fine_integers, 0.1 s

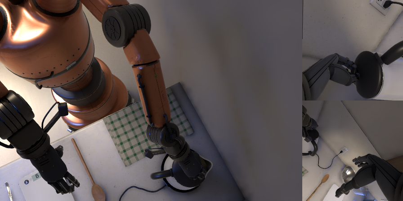R 584 -22 456, 0 0 -100, 100 0 0, 81, tips 13 -10 103, 18 89 104, 3 90 105, -11 90 102. L 734 283 235, 11 30 -95, -99 -8 -14, 16, tips 11 -29 103, 17 -56 105, 4 -58 107, -10 -51 102. Camera 688 159 1102, -24 12 -96, 44 90 0
58366,-2235,45570,-22217,-22207,15,8060,1251,-1033,10330,1776,8897,10428,329,8961,10529,-1056,8988,10219,73425,28335,23491,-21043,18994,1771,1571,1128,-2888,10280,1725,-5613,10519,365,-5826,10656,-1047,-5123,10233

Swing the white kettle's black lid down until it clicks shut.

58333,-2232,45596,-22219,-22209,5,8060,1251,-1032,10330,1776,8896,10428,329,8961,10529,-1056,8988,10219,73425,28265,23640,-20997,18961,1788,5005,1228,-288,10380,1725,-7413,10519,365,-7526,10456,-1047,-7022,10233
